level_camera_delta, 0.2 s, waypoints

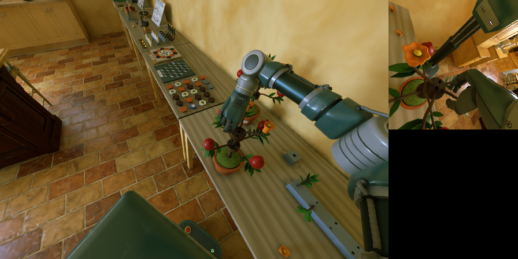R 138 425 345, -9 98 17, -45 11 -88, 22, tips 15 28 124, 24 65 125, 6 65 125, -10 40 62, -22 39 57. Base. Camera 1594, 0 79 61, 100 0 0

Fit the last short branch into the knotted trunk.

R500498499500500500501t500500500m500500500r500500502l501500502 B500500500
